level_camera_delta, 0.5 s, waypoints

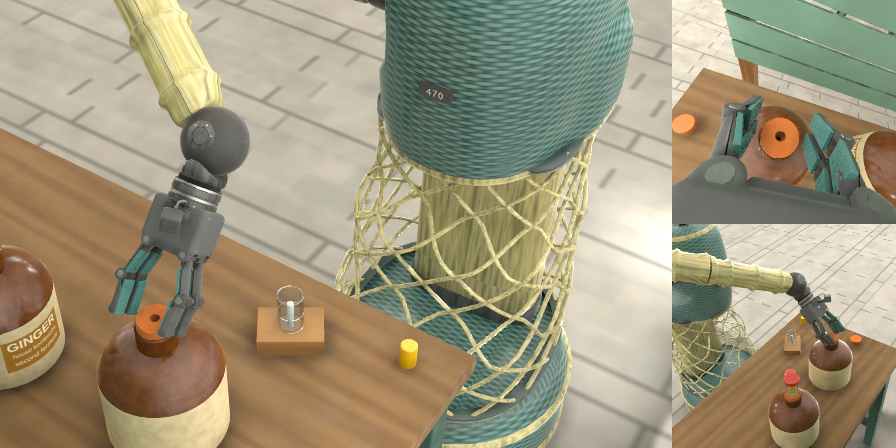R -215 982 909, -35 72 -60, -86 1 51, 64. Camera 1970, 1 67 74, 100 -2 0

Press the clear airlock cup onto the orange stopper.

R505485508500500500504
